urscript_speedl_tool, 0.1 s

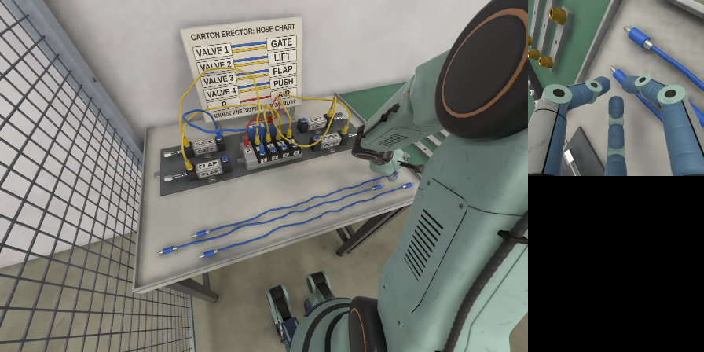R 438 502 410, 69 68 23, -65 73 -20, 16, tips 0 -16 147, 14 8 147, -14 8 147. Base. Head -17 53. Camera 553, 0 80 60, 100 0 0

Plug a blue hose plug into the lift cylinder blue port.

speedl(in_tool([-0.001, 0.009, 0.026, -0.02, -0.01, -0.04]), a=5)
rq_move(226)
set_thumb([0.000, 0.000, 0.000])
set_index([0.000, 0.000, 0.000])
set_middle([0.000, 0.000, 0.000])
set_base([0.000, 0.000, 0.00])
set_head([0.00, 0.00])
